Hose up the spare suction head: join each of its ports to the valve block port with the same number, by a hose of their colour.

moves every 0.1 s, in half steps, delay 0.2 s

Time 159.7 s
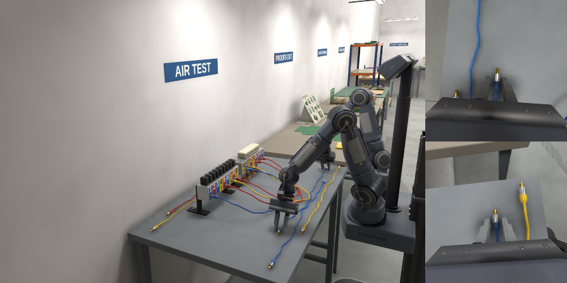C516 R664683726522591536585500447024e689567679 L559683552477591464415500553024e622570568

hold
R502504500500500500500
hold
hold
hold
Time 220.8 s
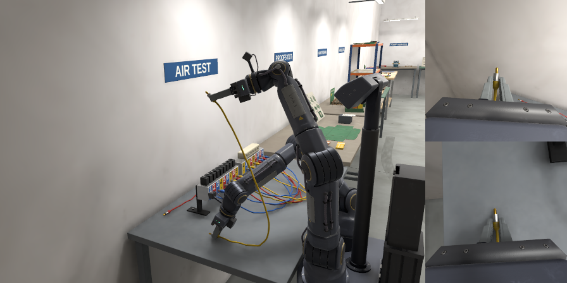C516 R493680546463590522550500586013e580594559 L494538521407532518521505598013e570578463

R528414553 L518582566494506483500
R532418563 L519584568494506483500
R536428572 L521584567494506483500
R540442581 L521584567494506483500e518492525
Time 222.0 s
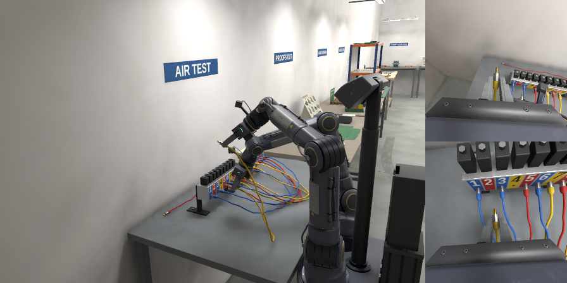C516 R516650594463590521550500586013e612578588 L504592563427565523535506593013e576574479

R546498592 L520580563496508482500
R547498594 L518582564494506483500
R547496594 L518582564494506483500
R547496594 L519580561497506484500
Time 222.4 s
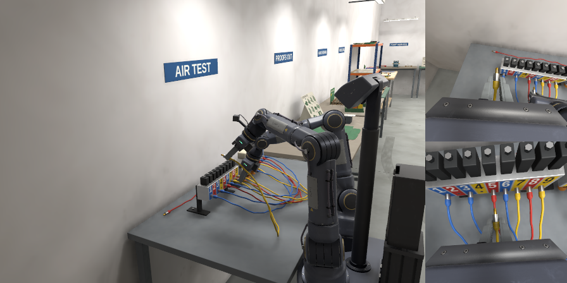C516 R526650615463590521550500586013e622578595 L508611578437574524541505591013e577574491

R546496592 L519580559497506484500
R547496594 L519582561494508483500
R547496594 L518582564494508483500
R546500592 L515582562497506484500
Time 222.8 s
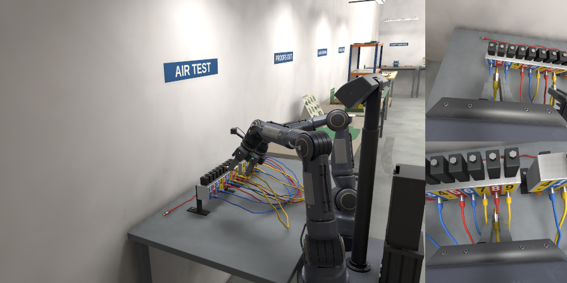C516 R536650636463590521550500586013e629578599 L512629592448582523545503589013e576576505

R544502593 L513582559497506484500
R530514582 L504578548497504486500
R506534566 L490572539498504490500
R489546545 L481562527499502494500
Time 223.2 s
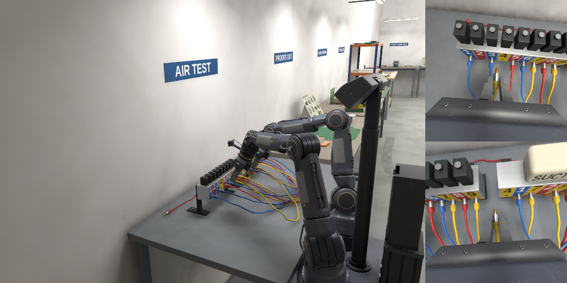C516 R546651658463590521550500586013e630580603 L514649607460589522549501587013e570584523

R481542525 L479548515
R485528507 L485528507500502500500
hold
R499500496 L500500498
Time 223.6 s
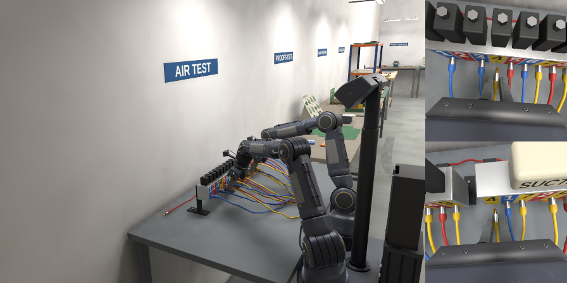C516 R543659666463591521550500586013e624582606 L510660611463590521550500587013e567588529

hold
R500498498
hold
hold
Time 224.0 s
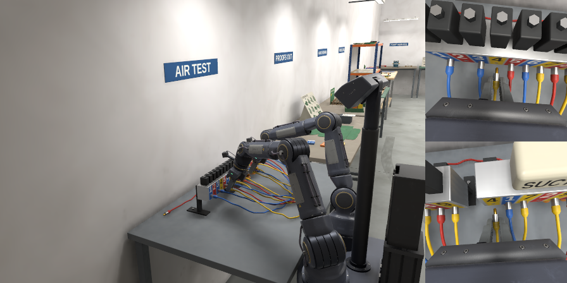C516 R542660666463590522550500586013e623582607 L510660611463590522551500586013e566589530

R499496496 L499498494
R499496494
hold
hold
R502498498
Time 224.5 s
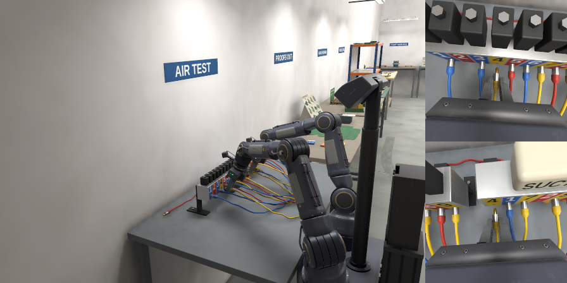C516 R542660665463590522550500586013e622582607 L510660611463590522551500586013e566589530

L500496498
R496498499497500495500 L496496499500500498500
R492498500493500487500 L490498502499500496500
R488500503493502487500 L487500505
R489498504 L489498504
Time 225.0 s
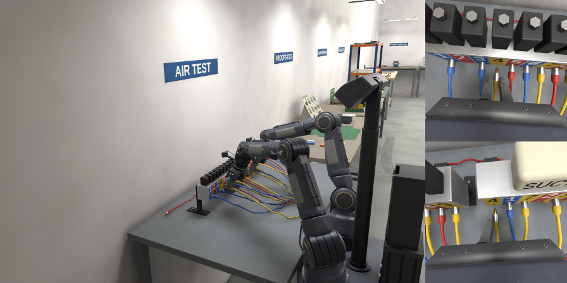C516 R542660665464591521550500586013e622582607 L509660611463590522551500586013e565589530

R487498505 L491496504
R487498505 L487498505
R489500504 L487498505
R491500504 L489498504
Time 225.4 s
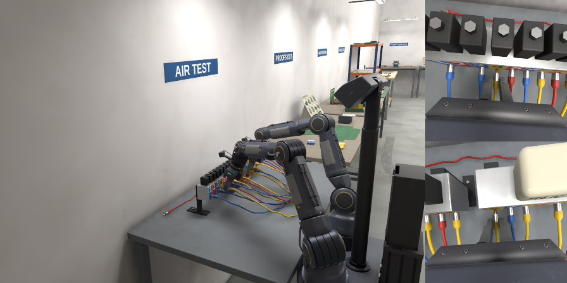C516 R539660667470594518551500586013e616584609 L507660613465591521551500586013e563591532

L491498504503500503500
L490498502
hold
R494500501501500504500 L492498502
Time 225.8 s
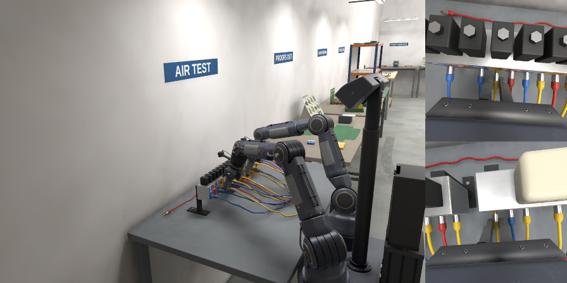C516 R538660667470594518551500586013e615585610 L506660613465591521551500586013e562592533

R487500505492500510500 L487498505514500497500
R479500509479502519500 L480500510527500492500
R476502511472502522500 L476500513536500488500
R474502512474502524500 L472500514534500489500
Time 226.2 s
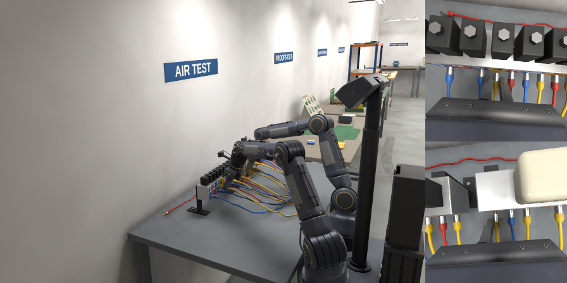C516 R538660667468594515551504586013e615585610 L506660613466591523551497586013e561591532

R474502514494502511500 L472500514516500499500
R476502513518502496500 L470500515490498512500
R478502513532502487500 L470500515476498523500
R478502513534500487500 L470500515475500526500
